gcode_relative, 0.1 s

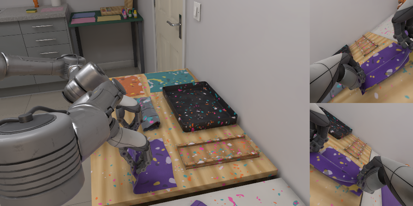R 576 -96 880, -3 2 -100, 100 -6 -3, 0, tips 18 48 132, 25 63 135, 6 61 134, -11 58 131. L 586 85 880, -4 -1 -100, -100 6 4, 0, tips 19 -52 131, 24 -61 135, 6 -60 134, -11 -57 132. Base. Camera 522 -700 1427, 17 85 -49, 97 -22 -4

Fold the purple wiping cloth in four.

T1 G91 G1 X1.4 Y0.1 Z-0.2
T2 G91 G1 X1.3 Y-0.1 Z-0.1
